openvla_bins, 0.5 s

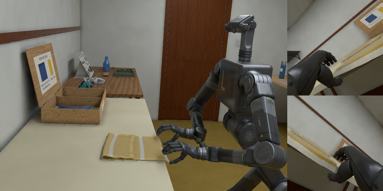R 104 242 1639, -85 51 7, -51 -82 -23, 55, tips 15 12 124, 21 82 125, 4 82 125, -13 82 122, -28 85 109. L 118 293 1390, -85 52 7, 52 82 24, 56, tips 15 -12 124, 21 -82 125, 4 -82 125, -13 -83 122, -28 -84 109. Base. Camera 1447, 5 -97 -24

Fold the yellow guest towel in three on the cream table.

110 132 128 128 128 129 147 128 128 128 128 128 128 128 128 128 128 128 128 128 128 128 113 132 128 128 128 128 149 128 128 128 128 128 128 128 128 128 128 128 128 128 128 128 128 128 128
